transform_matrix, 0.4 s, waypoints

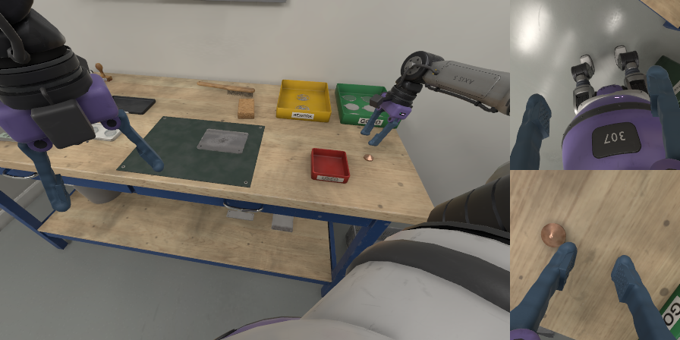R 354 -665 48, 13 22 -97, 87 -50 0, 39. L 377 -6 244, 0 0 -100, 0 -100 0, 100. Camera 106 -47 456, 58 -41 -71, -58 -82 0
right matrix: 0.484 0.865 0.131 0.354 0.835 -0.502 0.225 -0.665 0.260 0.000 -0.966 0.048; gripper: 0.039
left matrix: 1.000 0.000 0.000 0.377 0.000 -1.000 0.000 -0.006 0.000 0.000 -1.000 0.244; gripper: 0.100

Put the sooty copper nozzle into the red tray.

right matrix: 0.487 0.864 0.129 0.345 0.834 -0.504 0.225 -0.654 0.260 -0.002 -0.966 0.046
